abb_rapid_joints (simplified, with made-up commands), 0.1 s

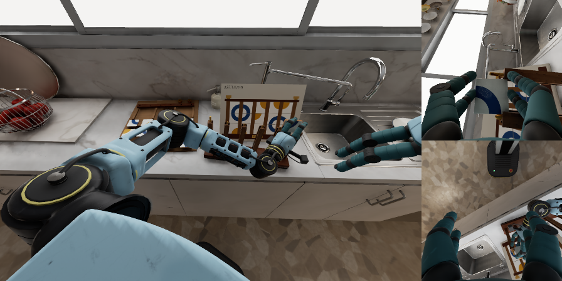R joints -37 135 68 110 -50 95 150, 380 -159 1306, 0 0 -100, 0 100 0, 112, tips 19 -66 131, 19 66 131, -19 66 131, -19 -66 131. L joints 71 20 -101 95 -30 -67 112, 617 -32 1153, 97 -25 6, 4 -7 -100, 51, tips 18 34 131, 19 -33 131, -19 -35 131, -19 35 131. Torso joints 833. Base. Head 32 49. Camera 121 40 1531, 56 35 -75, 52 -85 0
T_ROB_R: MoveAbsJ [-37.1,135.4,68.3,110.4,-50.4,94.5,150.2], v10, fine, tool0;
T_ROB_R: g_MoveTo 111.7;
T_ROB_R: Set_thumb [18.6,-65.9,131.2];
T_ROB_R: Set_index [18.6,65.7,131.2];
T_ROB_R: Set_middle [-18.6,65.7,131.2];
T_ROB_R: Set_ring [-18.6,-65.7,131.2];
T_ROB_L: MoveAbsJ [71.2,20.2,-101.1,95.1,-30.5,-66.6,111.7], v10, fine, tool0;
T_ROB_L: g_MoveTo 50.7;
T_ROB_L: Set_thumb [18.3,33.7,131.4];
T_ROB_L: Set_index [18.6,-33.2,131.2];
T_ROB_L: Set_middle [-18.6,-34.8,131.2];
T_ROB_L: Set_ring [-18.6,35.0,131.2];
Set_torso [833.4];
Set_base [0.0,0.0,0.0];
Set_head [31.5,48.7];

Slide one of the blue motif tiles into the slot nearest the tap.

T_ROB_R: MoveAbsJ [-37.2,135.4,68.3,110.5,-50.5,94.5,150.2], v10, fine, tool0;
T_ROB_L: MoveAbsJ [72.1,19.5,-102.5,94.3,-28.6,-66.4,110.2], v60, fine, tool0;
T_ROB_L: Set_thumb [18.3,33.8,131.5];
T_ROB_L: Set_index [18.6,-33.4,131.2];
T_ROB_L: Set_middle [-18.6,-2.9,122.1];
T_ROB_L: Set_ring [-18.6,2.0,121.2];
Set_base [0.1,0.1,0.0];
